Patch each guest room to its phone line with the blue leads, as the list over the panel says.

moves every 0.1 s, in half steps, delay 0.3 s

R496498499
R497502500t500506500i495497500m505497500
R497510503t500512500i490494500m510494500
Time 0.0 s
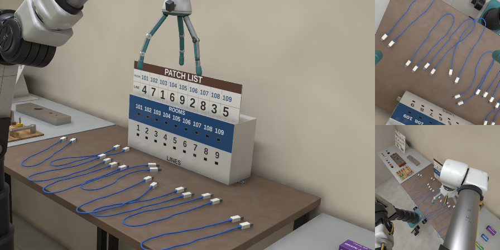C516 R493560593500600500427500569175t500404700i583548700m417548700e470478507

R497512503t500512500i490494500m510494500
Rt500511500i491495500m509495500
Rt500511500i490495500m510495500
R497498500t500511500i491495500m509495500
Rt500511500i491495500m509495500
Rt500511500i491494500m509494500
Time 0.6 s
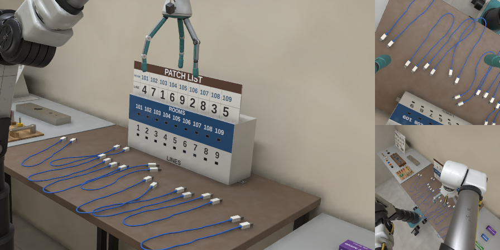C516 R493562593500600500427500569151t500418700i571541700m429541700e471478507

Rt500511500i491494500m509494500
Rt500511500i490494500m510494500
R494496501t500511500i490495500m510495500
Rt500511500i490495500m510495500
R492496501t500512500i490494500m510494500
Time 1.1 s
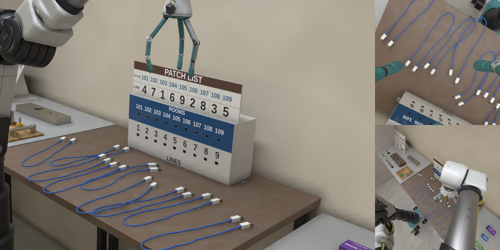C516 R493562593500600500427500569115t500437700i556532700m444532700e471478507

R494496501t500512500i490494500m510494500
Rt500512500i490494500m510494500
Rt500512500i489494500m511494500
Rt500512500i489494500m511494500
Rt500513500i489494500m511494500
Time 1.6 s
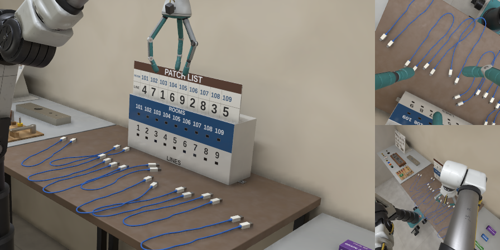C516 R492562593500600500427500569078t500457700i540523700m460523700e471478507

Rt500506500i489494500m511494500
Rt500505500i495497500m505497500
Rt500503499i498499499m502499499
Rt500511497i490494496m510494496 B493500500
Rt500502499i497498499m503498499 B479500500
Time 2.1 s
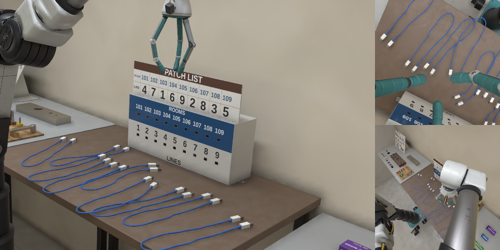C516 R493562593500600500427500569039t500476700i523513700m477513700e471478507

R493496497t500505499i492495498m508495498 B465500500
Rt500495502i504502502m496502502 B462500500
B471500500
Ri505503502
hold
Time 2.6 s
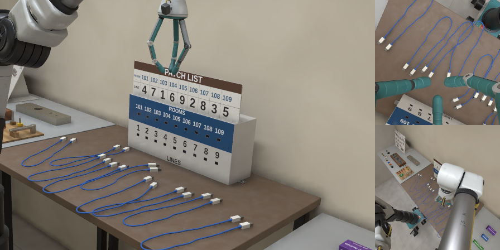C516 R488562589499600500427500569022t500482698i515509698m485509698e466478502

hold
hold
hold
hold
hold
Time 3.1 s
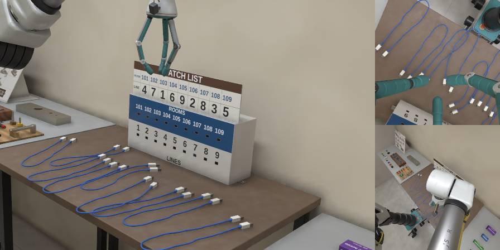C516 R483562583499600500427500569030t500479700i519511699m482511699e461478497

hold
hold
R498498499503498500500
R503500497507496501500e501512480
R508504496512494502500e500516469
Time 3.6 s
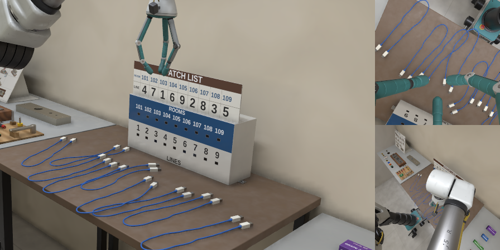C516 R483562583500600500427500569030t500479700i519511699m482511699e461478497

R514506496517492501500e497520459
R518508497523488500500e498526449
R523512498528484500500e497534441
R527516499534480499500e497542431
R528518500538478497500e496552425
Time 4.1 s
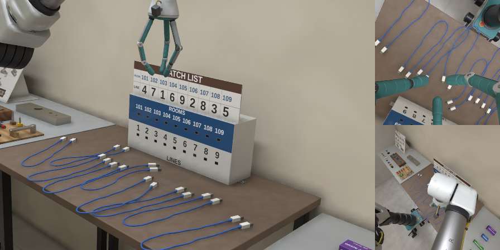C516 R484563583499600505425496566030t500479700i519511699m482511699e460480493

R532520505543476494500e497560421
R532522511549474491500e497570421
R532524518553472486500e499580422
R531524525555472483500e501588426
R531524535557472477500e504596431
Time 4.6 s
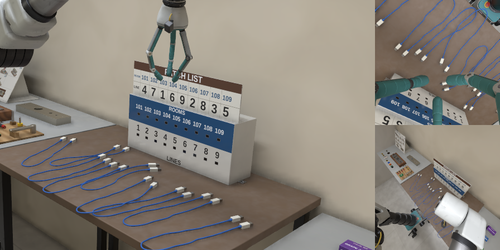C516 R490566584497596529417482553030t500479700i519511699m482511699e459487480

R530524542558474473500e506600438
R532524549559478465500e509604448
R532524552557482461500e510606456
R536526555554488456500e514608467
R537530553548494454500e516608477
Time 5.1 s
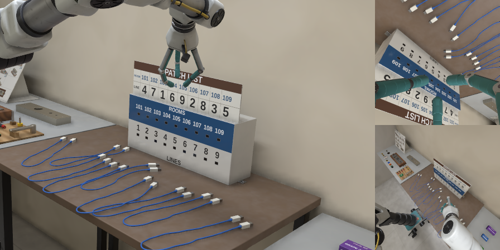C516 R497570592499578562407477527030t500479700i519511699m482511699e459503466

R537536553540500450500e520608488
R536544550532504448500e523604498
R531554551520508447500e528598507
R526566547510512446500
R516574547502514447500
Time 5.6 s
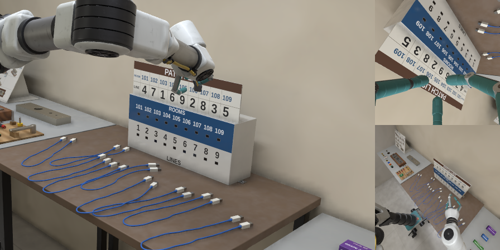C516 R506574603510549587401498513030t500479700i519511699m482511699e462524460

R506582543490512448500
R497588539481512451500e532584536
R491596534469510452500e530588540
R483598527462506451500e530570545
R475598521455502453500e537538556
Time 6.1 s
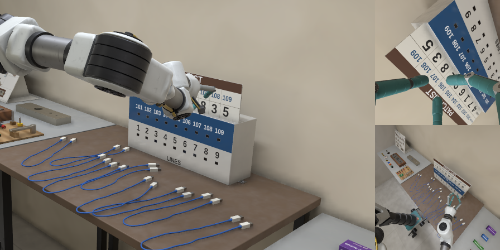C516 R513587612531534589407532520030t500479700i519511699m482511699e469540464

R469598513451498455500e537518556
R465594502447496457500e536508557
R464592494443494459500e533508555
R467580486444492465500e526508547
R468570482448490468500e521506540
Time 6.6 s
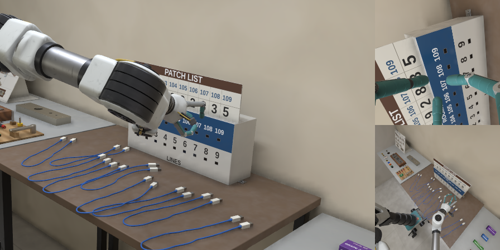C516 R511607617546541579423563512030t500479700i519511699m482511699e475554473

R471558479451488471500e518502535
R474546479456490475500e516500531
R481538479461490478500e513498529
R483528483468492482500e511498522
R487520484476494488500e507494513
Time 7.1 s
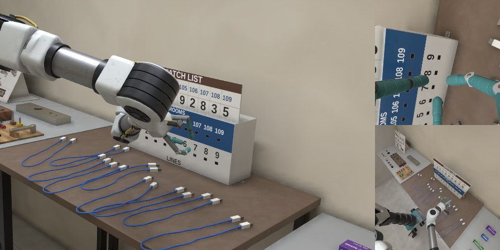C516 R506625614554555564442579480030t500479700i519511699m482511699e481555484

R490512490484496492500
hold
R495502496
hold
hold
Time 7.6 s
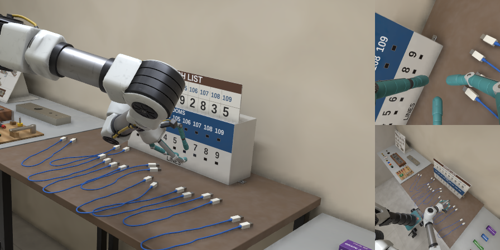C516 R503632610558561554454579460030t500479700i519511699m482511699e484555490

hold
R497500500
R497508503499500502500
R496522505496498502500
R495540509495498503500
R494558511493498505500
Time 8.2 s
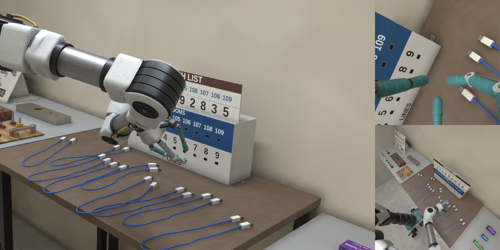C516 R503632609558562553454579459030t500479700i519511699m482511699e484555490

R493576512494500508500
R494584513494500508500
R493582512494500508500
R494570511492498507500
R494552508493498505500
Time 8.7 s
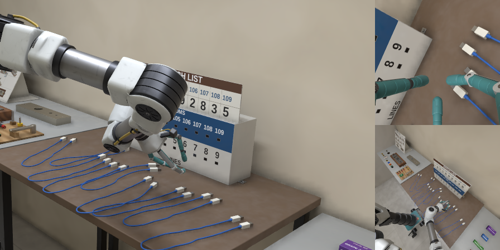C516 R502643611555566551452575455030t500479700i519511699m482511699e485558494

R495536506493500505500e506502518
hold
R497508503499500502500
hold
hold
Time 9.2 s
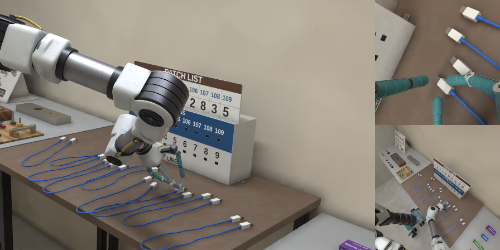C516 R502656613552570549449571452030t500479700i519511699m482511699e486563501

hold
R500500503t500503500i498499500m502499500
R505504507t500505499i495497499m505497499
R507506508499502502500t500514495i482490494m517490494
R507504508t500502500i498499500m502499500
Rt500496502i504502502m496503502
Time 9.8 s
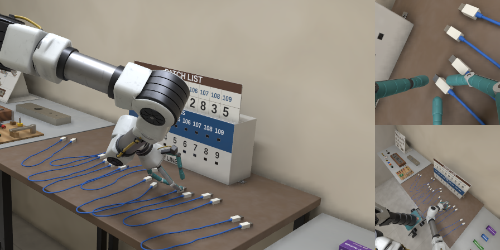C516 R502657613552571548449571452029t500479700i518511700m482510699e487562502

Ri509505503
hold
hold
hold
R496506502501498498500
